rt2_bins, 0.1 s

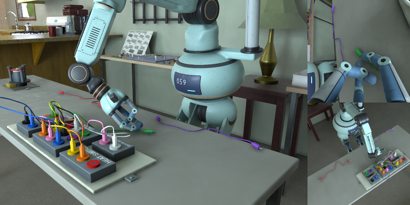R 412 88 743, -44 62 -64, 37 -52 -76, 23, tips 0 28 102, 13 8 146, -13 7 147. Base. Camera 977 729 1068, -67 -68 -28, -71 70 -1

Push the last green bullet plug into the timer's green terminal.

0 126 131 125 128 128 128 214 128 128 128 128 128 128 128 128 128 128 128 128
